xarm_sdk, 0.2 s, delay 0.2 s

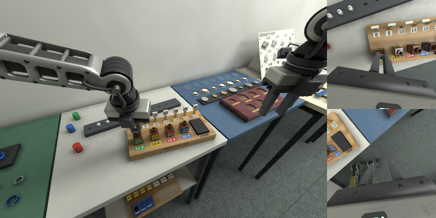R 400 -322 1002, 0 0 -100, 0 -100 0, 40. L 424 75 920, 22 -3 -97, -10 -100 0, 11. Base. Camera 125 -3 1240, 78 -3 -63, -4 -100 0
right.set_servo_cartesian([399.9, -321.8, 1002.0, 179.8, -0.1, 0.2])
right.set_gripper_position(311)
left.set_servo_cartesian([423.6, 75.2, 920.3, 179.8, -13.0, -5.5])
left.set_gripper_position(86)
base.move(0.0, 0.0, 0.0)

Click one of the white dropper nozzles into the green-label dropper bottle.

right.set_servo_cartesian([400.3, -321.6, 1002.0, 179.8, -0.1, 0.2])
left.set_servo_cartesian([423.7, 76.1, 909.8, 179.8, -12.9, -5.5])
left.set_gripper_position(1)
base.move(-0.2, 0.0, 0.0)
